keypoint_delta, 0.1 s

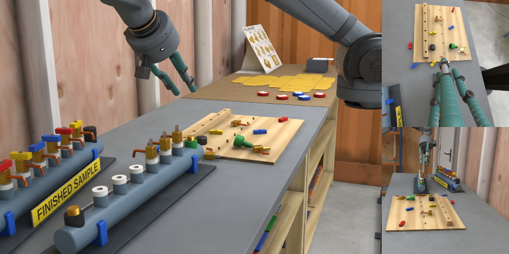R -22 183 1044, 35 72 60, 84 -52 13, 33. Base. Camera 397, -1 27 96, 100 2 0

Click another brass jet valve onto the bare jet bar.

R511515531507502494498494506 B500500500
